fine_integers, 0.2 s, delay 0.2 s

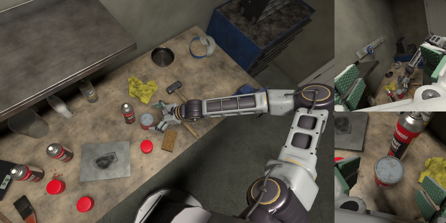R 507 -350 114, 61 39 -68, 54 -84 0, 112. L 326 110 708, 21 -98 -7, -98 -20 -7, 112. Camera 298 -81 989, 19 -35 -92, -77 -64 9
50692,-34974,11372,-25849,-7635,-11225,11163,32569,10965,70779,13925,-12058,13681,11200

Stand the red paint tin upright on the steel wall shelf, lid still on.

52614,-33885,6037,-25862,-7616,-11227,11166,32641,10915,70768,13915,-12057,13689,11200
